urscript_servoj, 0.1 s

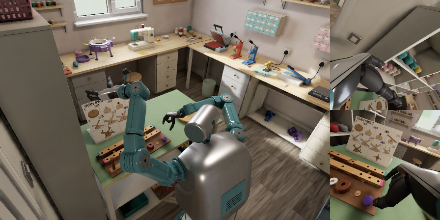R joints 120 37 -94 120 66 -61 95, 533 -26 136, -4 42 -91, 100 8 0, 44, tips 15 7 124, 15 87 126, 6 43 74. L joints 24 139 42 90 -97 87 -22, 476 414 630, 100 5 -7, 7 -94 34, 96, tips 15 12 123, 21 -106 124, 4 -106 125. Torso joints 156. Base. Camera -365 627 1120, 65 -46 -60, -55 -83 3
servoj([2.0886, 0.6525, -1.6449, 2.0890, 1.1480, -1.0660, 1.6656]) # right
rq_move(139) # right
set_thumb([0.015, 0.007, 0.124]) # right
set_index([0.015, 0.087, 0.126]) # right
set_middle([0.006, 0.043, 0.074]) # right
servoj([0.4225, 2.4231, 0.7415, 1.5723, -1.6955, 1.5149, -0.3803]) # left
rq_move(0) # left
set_thumb([0.015, 0.012, 0.123]) # left
set_index([0.021, -0.106, 0.124]) # left
set_middle([0.004, -0.106, 0.125]) # left
set_torso([0.156])
set_base([0.000, 0.000, 0.0000])

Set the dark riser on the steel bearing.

servoj([2.0488, 0.5149, -1.6499, 2.0045, 1.1352, -1.0119, 1.6224]) # right
rq_move(138) # right
set_thumb([0.015, 0.006, 0.124]) # right
servoj([0.4210, 2.4196, 0.7391, 1.5803, -1.6982, 1.5128, -0.3740]) # left
set_torso([0.158])
